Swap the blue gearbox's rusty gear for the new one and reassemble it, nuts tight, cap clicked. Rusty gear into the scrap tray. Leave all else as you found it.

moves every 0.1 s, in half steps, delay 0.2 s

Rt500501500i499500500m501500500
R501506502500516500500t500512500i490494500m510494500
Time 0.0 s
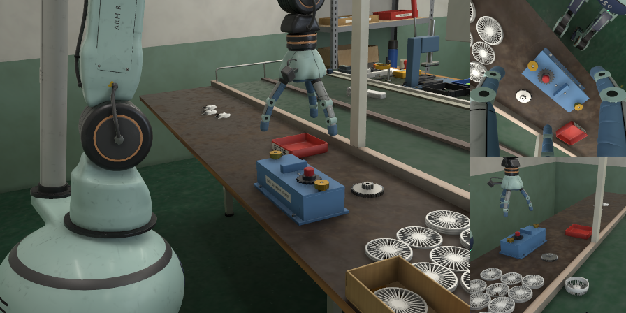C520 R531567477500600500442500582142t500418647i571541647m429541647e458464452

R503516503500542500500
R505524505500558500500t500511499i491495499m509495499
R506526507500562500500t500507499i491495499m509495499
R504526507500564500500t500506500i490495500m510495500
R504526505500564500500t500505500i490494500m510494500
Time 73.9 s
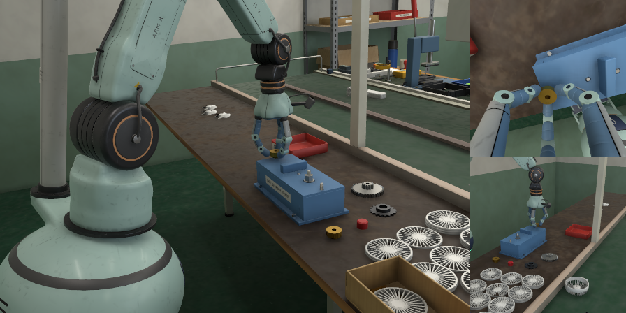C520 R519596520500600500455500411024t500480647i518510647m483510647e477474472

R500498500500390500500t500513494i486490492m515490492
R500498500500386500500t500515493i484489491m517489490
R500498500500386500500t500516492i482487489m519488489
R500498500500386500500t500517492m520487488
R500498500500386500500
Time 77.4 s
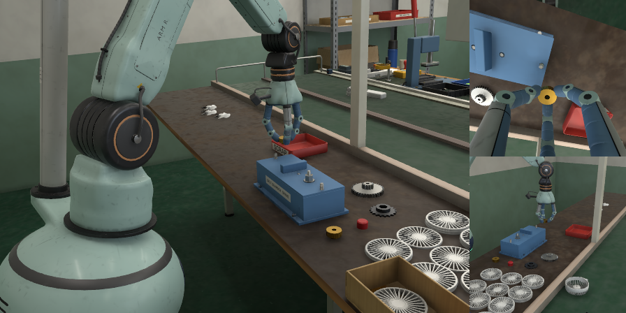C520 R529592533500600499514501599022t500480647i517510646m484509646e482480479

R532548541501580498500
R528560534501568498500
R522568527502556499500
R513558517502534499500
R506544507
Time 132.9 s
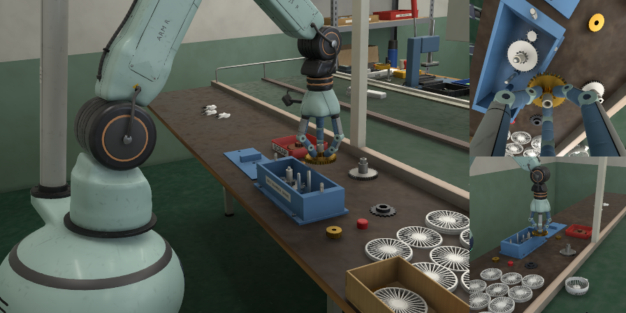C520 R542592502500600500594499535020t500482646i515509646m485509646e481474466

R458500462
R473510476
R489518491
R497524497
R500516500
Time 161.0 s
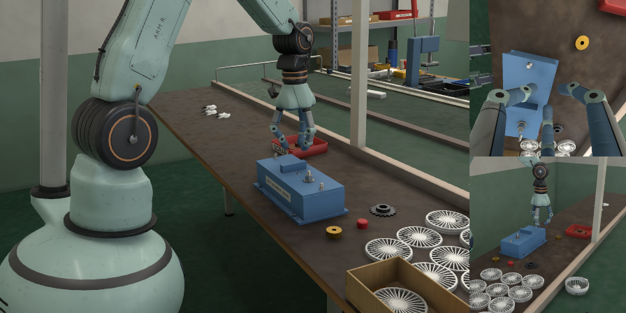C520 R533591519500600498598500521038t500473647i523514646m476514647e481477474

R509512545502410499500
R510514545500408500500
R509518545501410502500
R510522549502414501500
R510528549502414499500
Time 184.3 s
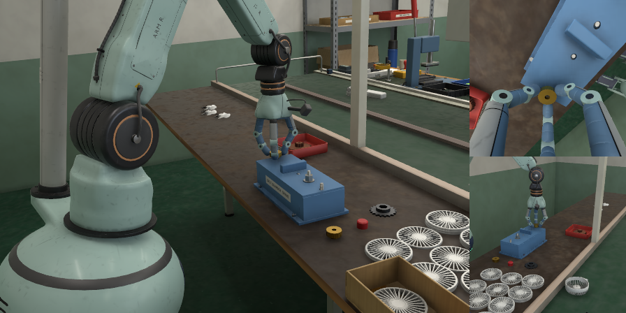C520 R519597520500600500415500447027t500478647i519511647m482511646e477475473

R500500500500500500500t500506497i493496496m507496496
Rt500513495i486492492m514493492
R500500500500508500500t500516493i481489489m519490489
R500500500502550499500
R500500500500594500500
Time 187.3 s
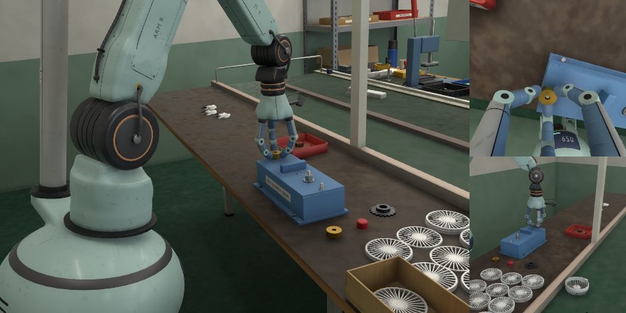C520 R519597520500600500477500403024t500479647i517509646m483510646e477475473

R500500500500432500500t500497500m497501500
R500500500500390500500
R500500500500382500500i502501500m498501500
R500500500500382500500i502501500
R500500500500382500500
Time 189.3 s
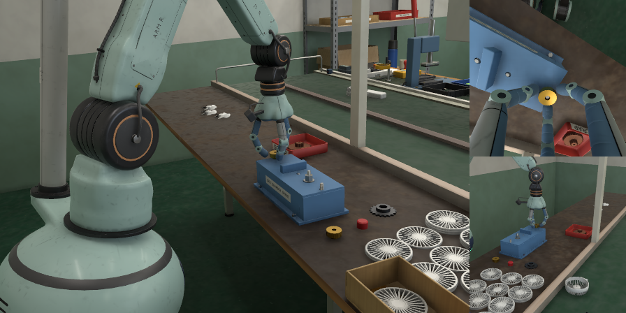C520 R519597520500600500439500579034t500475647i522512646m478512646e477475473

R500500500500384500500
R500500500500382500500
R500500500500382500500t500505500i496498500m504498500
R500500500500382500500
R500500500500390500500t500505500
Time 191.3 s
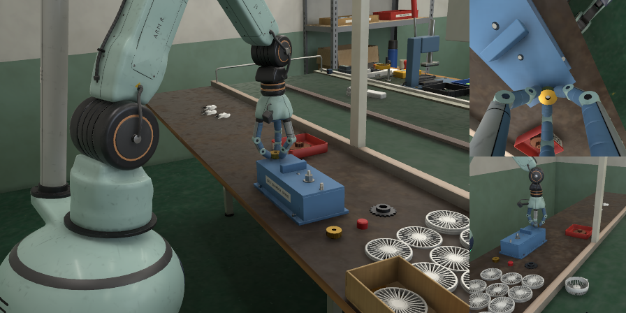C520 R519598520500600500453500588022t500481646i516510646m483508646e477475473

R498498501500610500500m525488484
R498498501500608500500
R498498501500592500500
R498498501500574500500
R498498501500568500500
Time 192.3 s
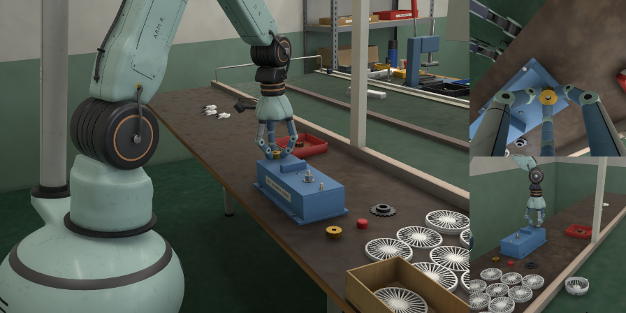C520 R519598520500600500586500552022t500481646i517510646m484510646e477475473

R498498501500566500500t500518491i477488486m521487487
R500498500500566500500t500515493i478493488m516487489
R500498500500566500500t500513494i478495489m513484490
R500498500500568500500i478496489
R500498500500568500500m514484490
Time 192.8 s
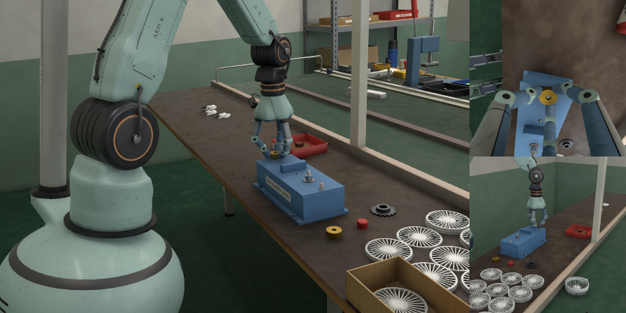C520 R519598520500600500600500492022t500482646i519506646m486513646e477475473

R500498500500566500500m514484490
R500498500502566499500i478496490
R499498498502566499500t500515493i475495488m516482488
R499498498500568500500t500517491i472495485m518480485
R499498498498564501500t500519490i469495483m520478484
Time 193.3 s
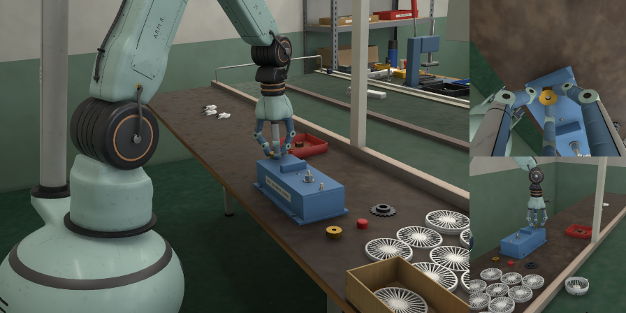C520 R519598520500600501572500431022t500482646i519505646m486513645e477475473

R499498498500548500500i469497483m519476484
R500500500500480500500i468499483m517475484
Rt501519490i468500483m517473483
hold
hold
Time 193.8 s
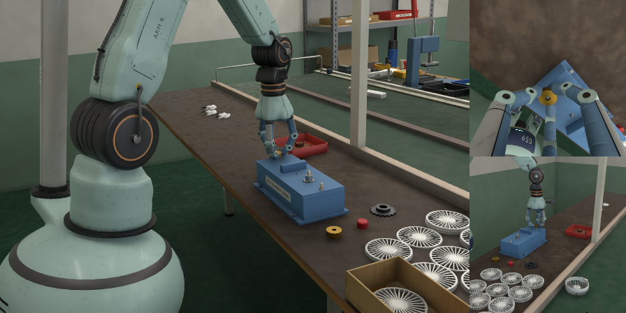C520 R520598521500600500566500425021t500482646i517506645m485513646e477475473

Rt501519490i470499483m519474483
Rt500511495i482499492m512485492
Rt500501500i498500500m501498500
R497494497t500498500i502501500m499501500
R497482497t500496500i503502500m497501500
R500470494t500500499i499501499m499500499
R503464487t500498500i500501500m498501500
R508470475500482500500t500496500i503504500m496501500
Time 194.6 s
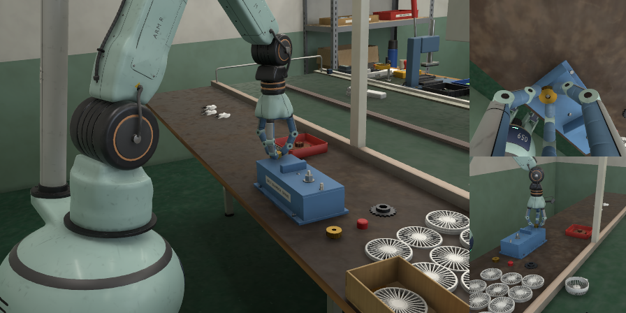C520 R519594520500600500565500424027t500478646i520507646m483514646e476474471

R511482459500446500500t500495501i504505501m495500501
R518490445500420500500i503505501
R521496434500412500500t500498500
R521498426500408500500i501502500m498499500
R521498426499408498500
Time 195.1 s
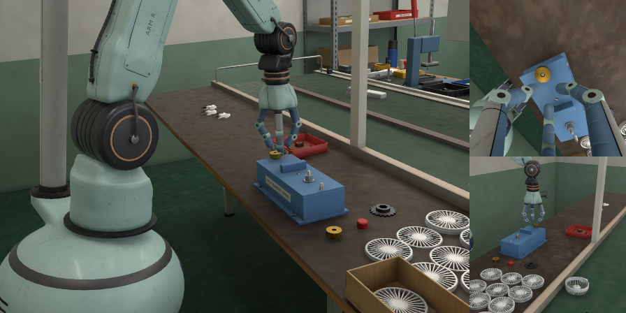C520 R523590508500600501594501467036t500474647i523512647m478514647e473470464

R523500427498410499500
R523500425498408499500
R523500425498408501500
R523500425498408501500
R523500425498408499500
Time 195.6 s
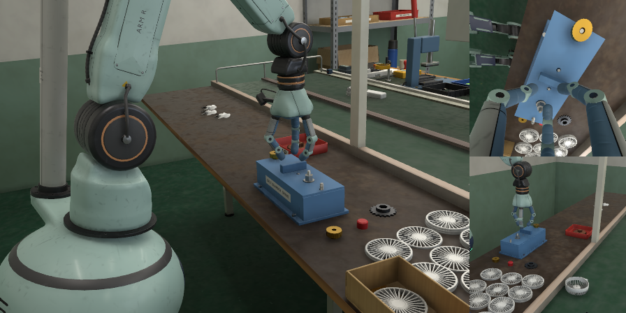C520 R529589487500600501587500549037t500473646i523513646m477513646e471468458

R521500426499408498500
R521502428498410501500
R521504428498412501500
R522506430498412499500
R522508430499410498500
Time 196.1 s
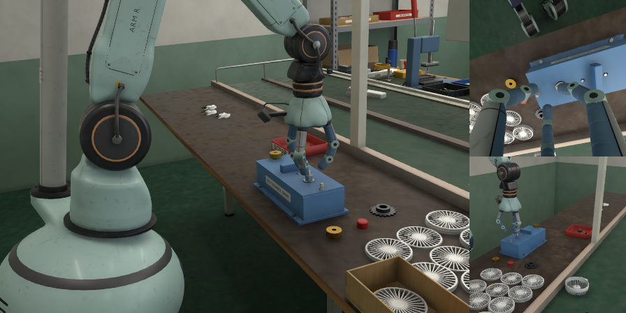C520 R535590467500600501521499598037t500473646i523513646m477513646e472468455

R520516432498412499500
R520528436498422499500
R517540448498438501500
R511554464498458501500
R507558479499474498500
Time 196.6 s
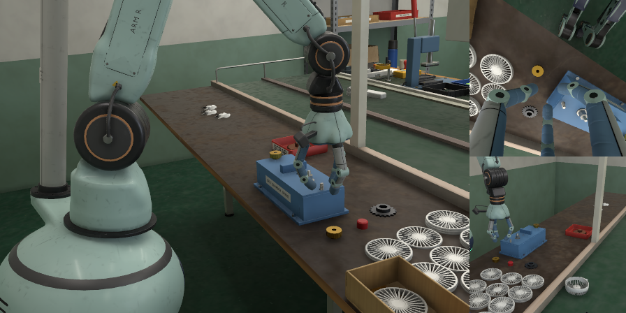C520 R540596450500600501450499586037t500473646i523513646m477513646e480471452

R502548491
R499534496
R500516500
hold
hold
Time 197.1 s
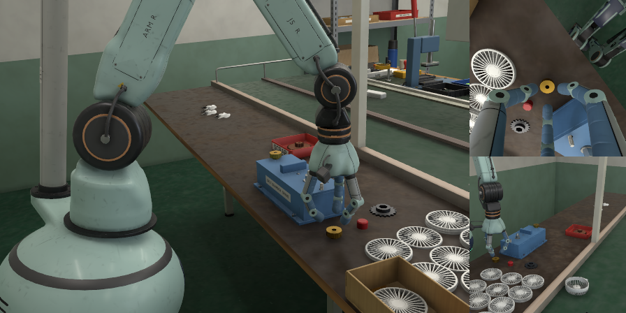C520 R541607447500600500440500580037t500473646i523513646m477513646e488475452

R502516499
R502534499
R502536499
R500526500t500504500i496498500m504498500
R498514501
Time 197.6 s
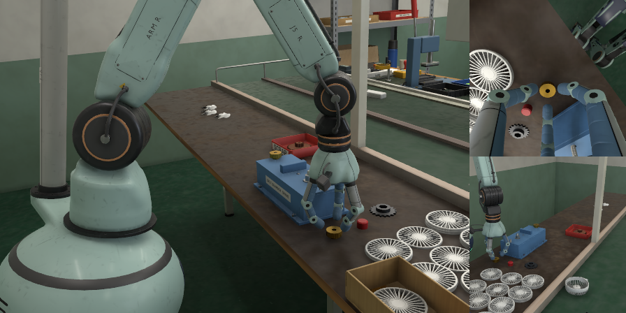C520 R542611447500600500440500580037t500473646i523513646m477513646e493477452

Rt500504500m504498500
Rt500504500i496498500m504498500
R500500500t500504500i496498500m504498500
Rt500504500i496498500m502499500
Rt500501500i499500500
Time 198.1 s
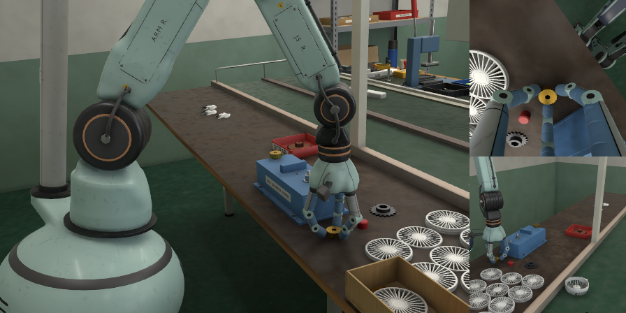C520 R542614447500600500440500580027t500479646i519511646m481511647e494478452

Rt500506497i493496496m508495496
Rt500511495i486491492m516491492
Rt500515493i481489489m520488489
Rt500512494i485491492m516491491
R500496500t500510496i489493495m512492494
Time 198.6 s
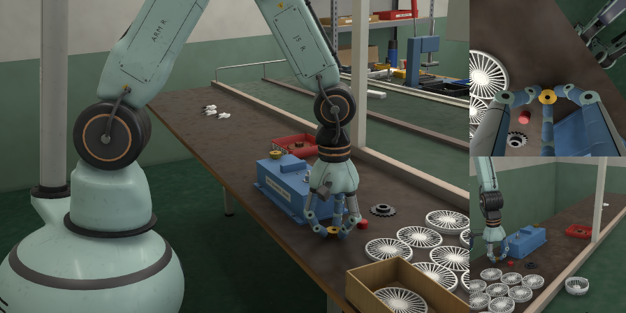C520 R542614447500600500440500580023t500480646i516510646m483510646e494478452

R500490500
R500480500
R501466502498498501500i488493494
R500444508498490501500
R498424515500482500500t500512495i486492493m514491493
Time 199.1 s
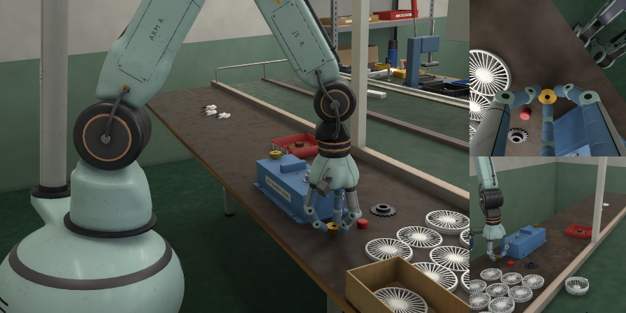C520 R542610447500600500440500580023t500480646i517510646m483510646e491476452

R496424524500474500500t500513493i485491491m515490491
R497434534501462502500t500515493i483490490m517489490
R496454547501444502500
R494472560500430500500
R493486564500426500500i484489491
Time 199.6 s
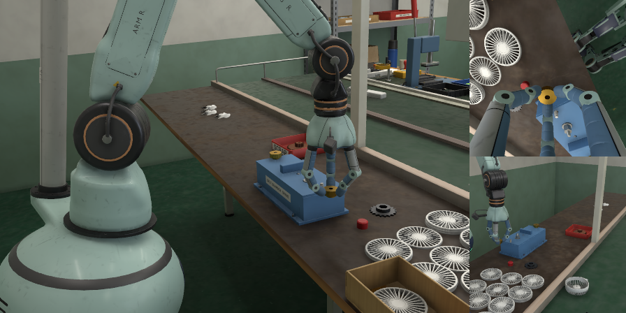C520 R540591456500600500414500551023t500481646i516510646m483510646e477469453

R494496560501430502500
R497508540502452501500
R498518521502478499500
R498514507
R501506502500498500500
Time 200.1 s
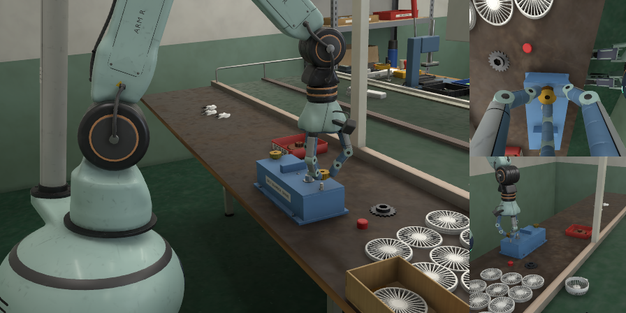C520 R539593468500600500400500509023t500480646i516510646m483510646e477470456

R500500500
hold
hold
R500504500
R500508500
R500512500
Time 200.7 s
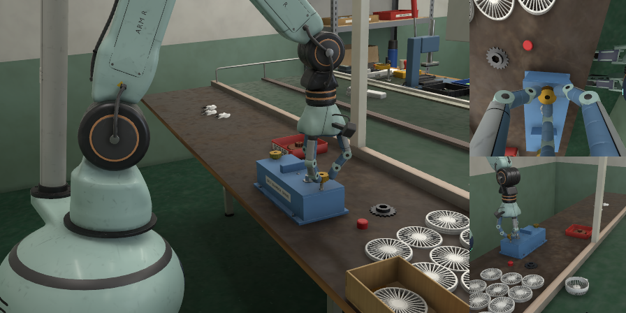C520 R539593468500600500400500509023t500480646i516510646m483510646e477470456

R500512500
R500512500
R500510500
R500506500i485489491m517489490
hold
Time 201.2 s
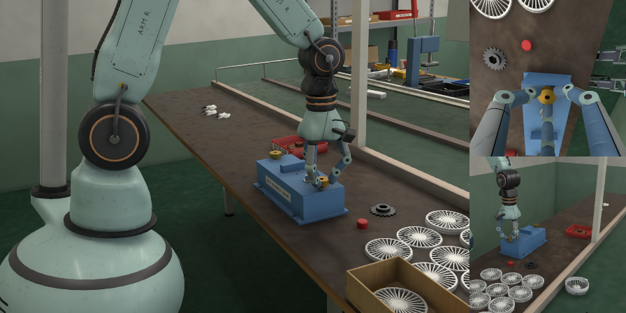C520 R539596468500600500400500509023t500481646i516510646m483510646e479471457

hold
R500502500500548500500
R500502500500598500500
R500502500500616500500
R500502500500620500500
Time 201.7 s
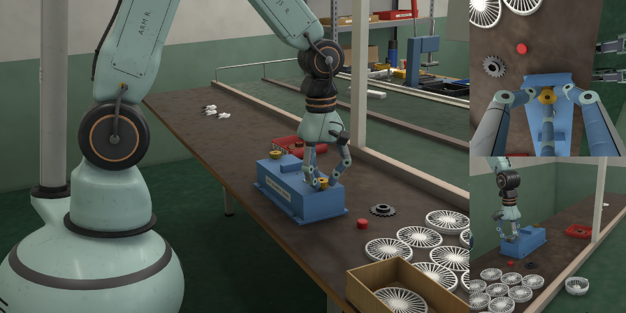C520 R539596468500600500409500542023t500480646i517509646m483510646e479471457

R499502498501618502500
R499502498501620502500
R499504498500622500500t500515493m516487490
R498502499500620500500
R498502499500620500500
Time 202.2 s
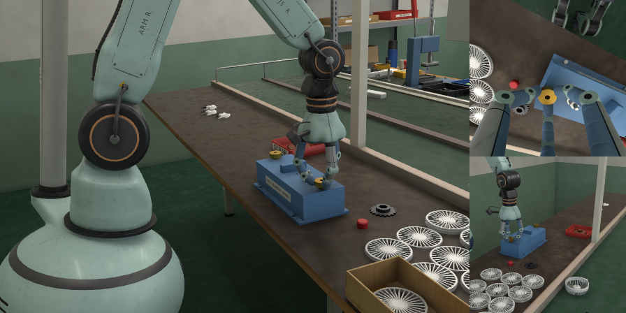C520 R539596468500600500497500600023t500481646i517509646m483510646e479471457

R499504498500618500500
R498502499500620500500
R498502499501618502500
R498502499502618501500
R498502499500620500500
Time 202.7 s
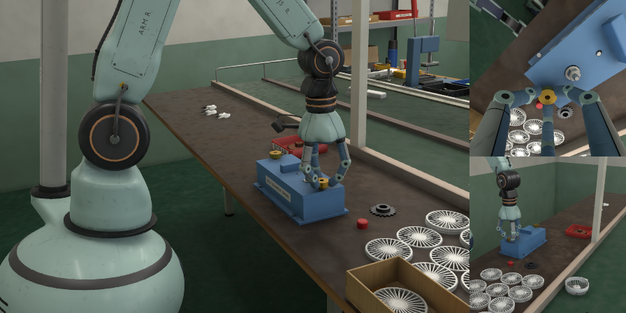C520 R539596468500600500588500547023t500481646i517510646m483510646e479471457

R498502499500620500500
R498502501500620500500
R498502501500620500500
R498502501500620500500
R498502501500620500500
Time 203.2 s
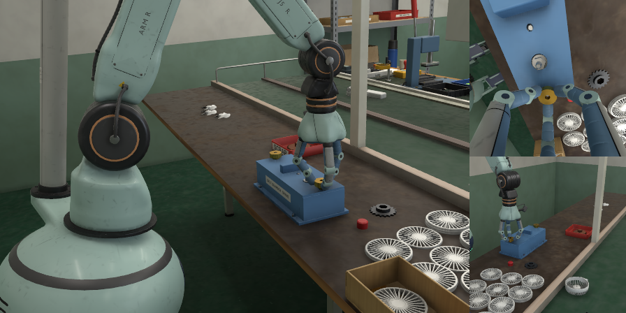C520 R539596468500600500581500442023t500481646i517509646m483510646e479471457

R498502501500618500500
R498502501500618500500
R498502501500620500500
R498502501500620500500m515487491
R498504501500620500500t500511495i488492494m511490494
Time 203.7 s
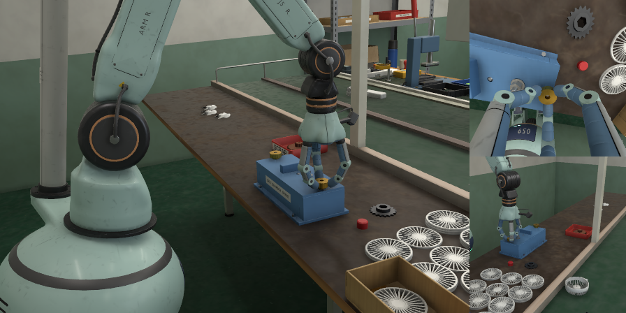C520 R539597468500600500485500401023t500481646i517509646m483510646e479471457

R500504500500620500500t500504498i496497498m504496498
R500502500500604500500t500499500i501501500m499501500
R500502500500522500500t500497500i503502500m497502500
R500504500500434500500t500497500i503502500
R500502500500392500500m498501500
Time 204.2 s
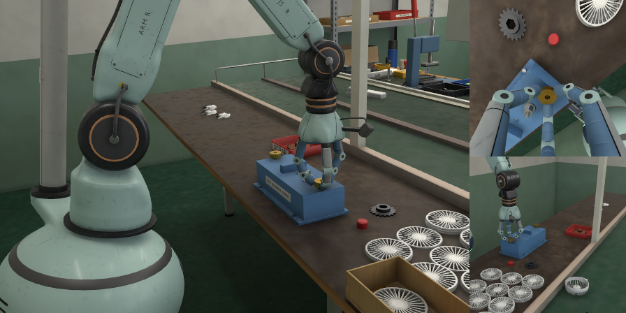C520 R539597468500600500418500442027t500478646i518510646m482511646e479471457

R500500500500382500500
R500498500500382500500
R500500500500382500500t500499500m499501500
R500500500500382500500i501501500
R500500500500382500500t500499500m498501500
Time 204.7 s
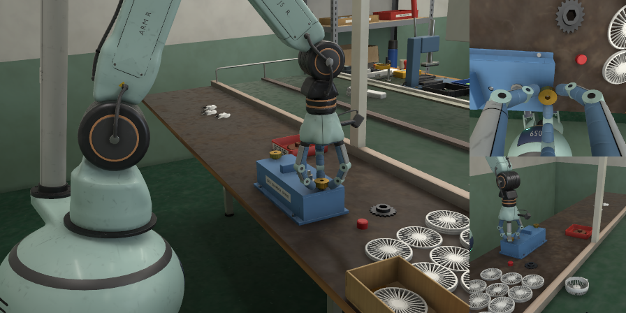C520 R539597468500600500511500401031t500476646i521511646m480512646e480471457

R500498500500382500500
R500498500500382500500i501501501
R500500500500382500500
R500500500500382500500t500499500
R500500500500382500500
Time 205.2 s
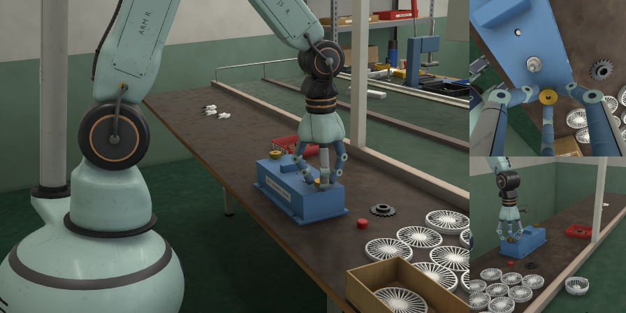C520 R539597468500600500597500476035t500475646i522513647m478513646e479471457

R500500500500382500500
R502500499500382500500
R502500499500382500500
R500498500500384500500
R500498500500382500500
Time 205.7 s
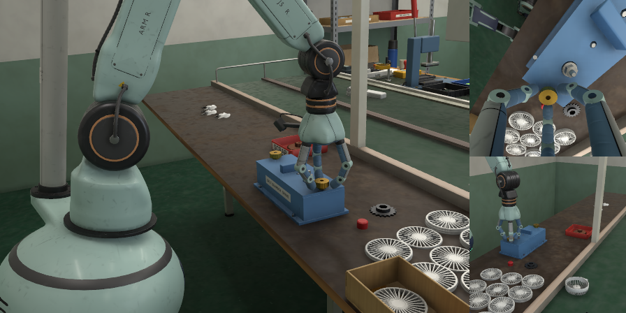C520 R539597468500600500565500576035t500474646i522513647m478513646e480471457

R500500500498382501500
R500500500498382501500
R500500500500382500500
R500500500500382500500
R500500500500382500500
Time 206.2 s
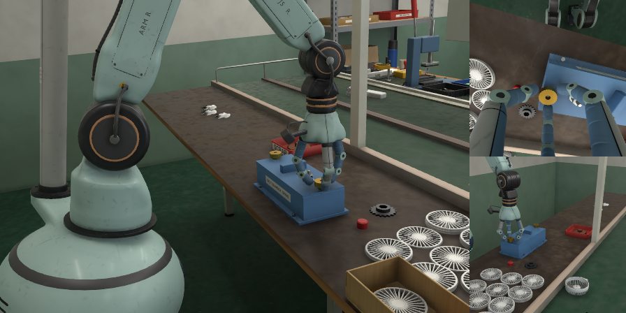C520 R539596468500600500471500596035t500474646i522513647m478513646e480471457

R500500500500382500500t500504501i495497500m503498501
R500500500500384500500
R500500500500390500500t500504500m504498500
R500500500500430500500t500506500i495497500m505497500
Rt500506500i499499500m505497500
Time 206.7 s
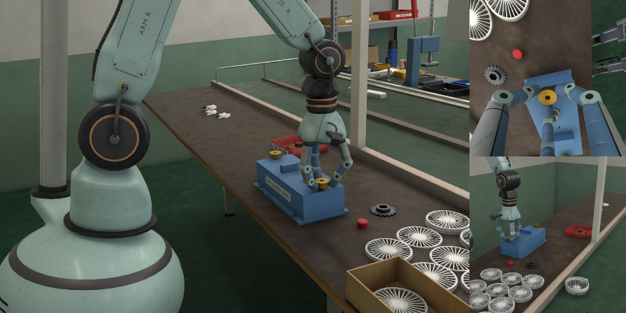C520 R539596468500600500401500513027t500478647i518511647m481511647e480471457

Rt500501499i498498499m501499499
Rt500506497i491494495m508495496
R500500500500508500500t500511494i485490491m514492492
R500500500500548500500
R500500500500594500500i486491493
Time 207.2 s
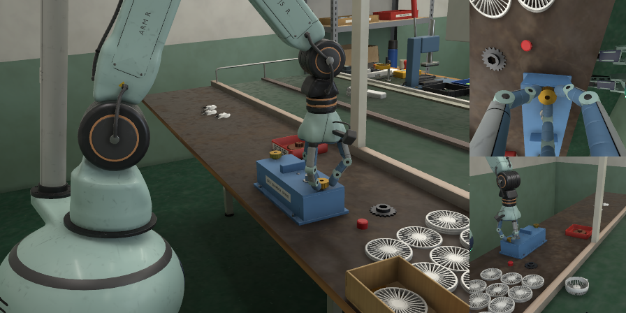C520 R539597468500600500401500511024t500480647i517511647m482510647e480471457

R500498500500614500500t500511495i486491493m513491493
R500498500500618500500t500513494i484490491m515490491
R500500500500618500500t500514493i482489489m517489490
R499500498500618500500t500515493i481488489m517488490
R499498498500618500500
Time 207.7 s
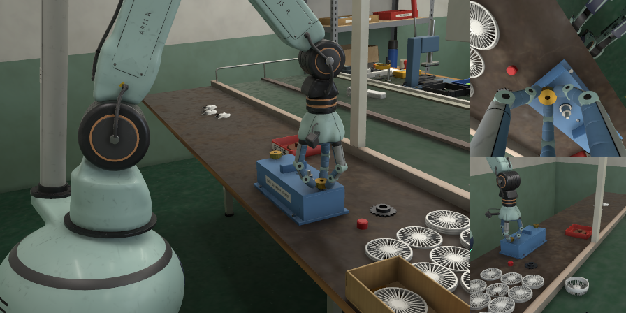C520 R539597468500600500455500589023t500481646i516510646m484511646e480471457

R500498500500618500500
R500498500500618500500
R499498498500620500500
R499498498500618500500
R499498498500618500500
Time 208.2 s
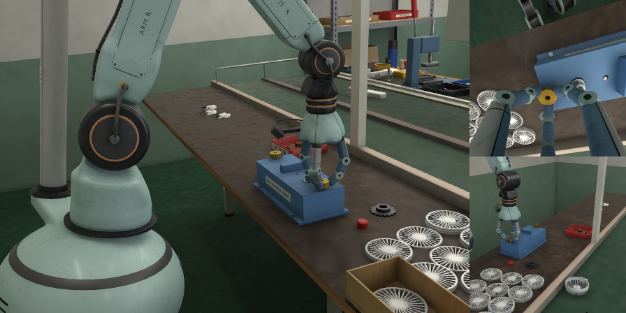C520 R539597468500600500569500573022t500481646i516510646m484511646e480471457

R499498498500618500500
R499498498500618500500
R499498498500618500500
R499498498500620500500i480489489m516487490
R499498498500618500500
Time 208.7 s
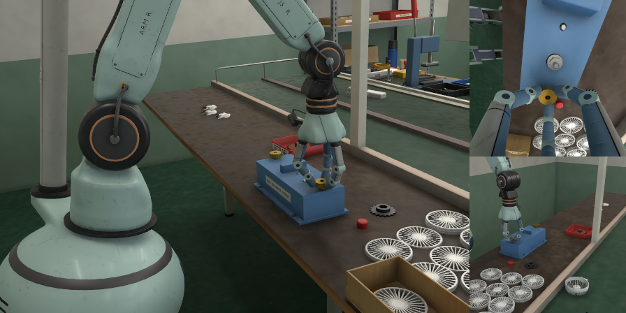C520 R539597468500600500598500482022t500481646i517510646m484511646e480471457

R499498498500618500500
R499498498500618500500
R499498498500620500500
R498498501500620500500
R498498501500616500500
